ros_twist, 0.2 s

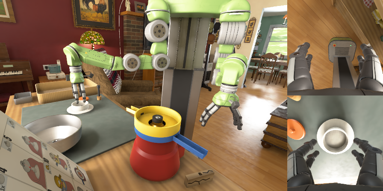R 239 -614 87, 0 0 -100, 79 62 0, 95, tips 18 -56 147, 18 56 147, -18 56 147, -18 -55 147. L 368 122 73, 0 0 -100, 0 -100 0, 126, tips 18 74 147, 18 -74 147, -18 -74 147, -18 74 147. Base. Camera 970 -150 395, -93 -11 -34, -13 99 4

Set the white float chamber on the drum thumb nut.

right_twist: {linear: {x: 0.000, y: -0.001, z: -0.003}, angular: {x: 0.00, y: 0.00, z: 0.00}}
right_gripper: {position: 0.096}
right_thumb: {thumb_x: 0.000, thumb_y: 0.000, thumb_z: 0.000}
right_index: {index_x: 0.000, index_y: 0.000, index_z: 0.000}
right_middle: {middle_x: 0.000, middle_y: 0.000, middle_z: 0.000}
right_ring: {ring_x: 0.000, ring_y: 0.000, ring_z: 0.000}
left_twist: {linear: {x: 0.000, y: 0.000, z: 0.000}, angular: {x: 0.00, y: 0.00, z: 0.00}}
left_gripper: {position: 0.126}
left_thumb: {thumb_x: 0.000, thumb_y: 0.000, thumb_z: 0.000}
left_index: {index_x: 0.000, index_y: 0.000, index_z: 0.000}
left_middle: {middle_x: 0.000, middle_y: 0.000, middle_z: 0.000}
left_ring: {ring_x: 0.000, ring_y: 0.000, ring_z: 0.000}
cmd_vel: {linear: {x: 0.000, y: 0.000}, angular: {z: 0.00}}
